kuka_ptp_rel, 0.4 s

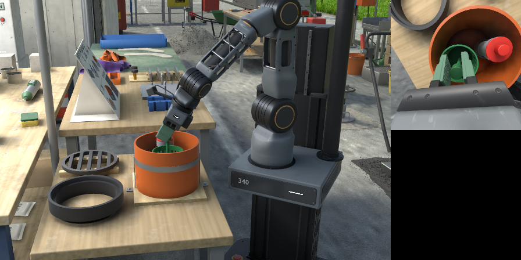R joints 35 -7 136 -36 28 -120, 328 -253 196, 20 -48 -86, -92 -40 1, 23. Torso joints 384. Base. Camera 1423 443 668, -83 -45 -33, -47 88 0

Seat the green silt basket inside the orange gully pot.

PTP_REL {A1 0.03, A2 0.65, A3 0.31, A4 -1.07, A5 -0.77, A6 1.19}
GRIP(12.9)
